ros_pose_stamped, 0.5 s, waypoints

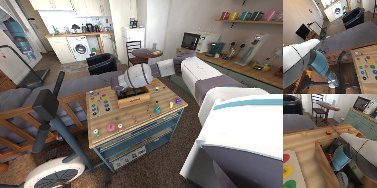R 785 -431 45, 24 8 -97, 29 -96 -1, 25, tips 22 27 153, 23 89 155, 9 56 78. L 832 -41 491, 0 0 -100, -100 0 0, 119, tips 22 14 152, 30 -130 154, 6 -130 154. Camera 179 -62 620, 52 -56 -64, -73 -68 0
right_pose: {position: {x: 0.7846, y: -0.4309, z: 0.0452}, orientation: {x: -0.982, y: -0.142, z: -0.123, w: 0.024}}
right_gripper: {position: 0.0250}
right_thumb: {thumb_x: 0.0217, thumb_y: 0.0269, thumb_z: 0.1530}
right_index: {index_x: 0.0226, index_y: 0.0889, index_z: 0.1546}
right_middle: {middle_x: 0.0089, middle_y: 0.0555, middle_z: 0.0785}
left_pose: {position: {x: 0.8315, y: -0.0412, z: 0.4913}, orientation: {x: -0.708, y: 0.707, z: -0.002, w: 0.001}}
left_gripper: {position: 0.1190}
left_thumb: {thumb_x: 0.0215, thumb_y: 0.0135, thumb_z: 0.1519}
left_index: {index_x: 0.0299, index_y: -0.1296, index_z: 0.1536}
left_middle: {middle_x: 0.0058, middle_y: -0.1301, middle_z: 0.1545}

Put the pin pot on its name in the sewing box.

right_pose: {position: {x: 0.7853, y: -0.4316, z: 0.0450}, orientation: {x: -0.982, y: -0.145, z: -0.121, w: 0.022}}
right_gripper: {position: 0.0264}
right_thumb: {thumb_x: 0.0215, thumb_y: 0.0251, thumb_z: 0.1530}
right_index: {index_x: 0.0226, index_y: 0.0900, index_z: 0.1546}
right_middle: {middle_x: 0.0089, middle_y: 0.0556, middle_z: 0.0784}
left_pose: {position: {x: 0.8317, y: -0.0407, z: 0.4906}, orientation: {x: -0.707, y: 0.707, z: 0.000, w: -0.001}}
